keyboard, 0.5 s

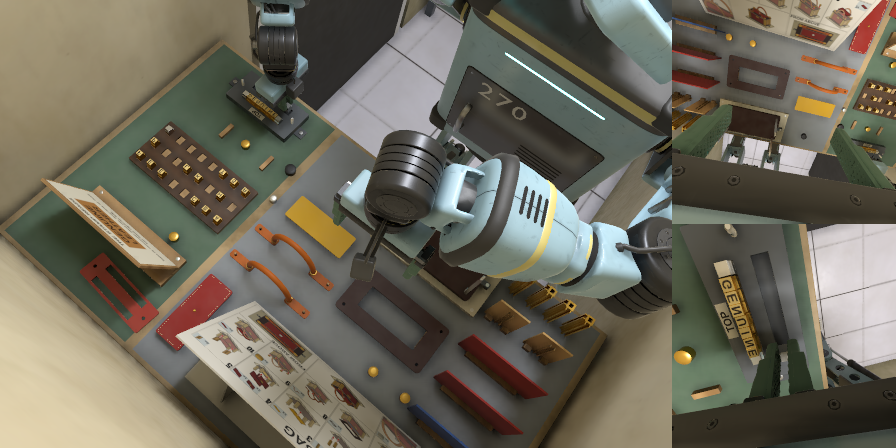R -20 1066 700, 7 100 7, 63 -10 77, 10. L 116 716 253, 0 100 0, -78 0 62, 110. Base. Camera 1115, 8 93 36, 100 -9 0

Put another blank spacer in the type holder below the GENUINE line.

R> f6 s1 x10
